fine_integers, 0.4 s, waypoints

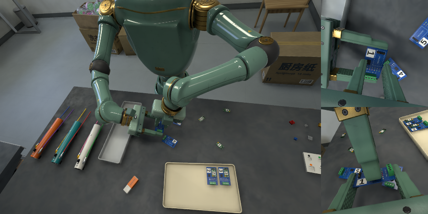R 547 170 71, -23 85 -48, 97 25 -1, 59. L 547 179 94, 10 -38 -92, -25 88 -39, 28. Camera 820 384 664, -49 -34 -80, -36 92 -17
54706,16973,7058,-13288,-17121,-7771,5911,54679,17921,9427,-4194,29987,-6167,2753

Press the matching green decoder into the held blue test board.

54695,16982,7066,-13275,-17128,-7769,4916,54192,26258,10043,-8328,30093,-4094,2778
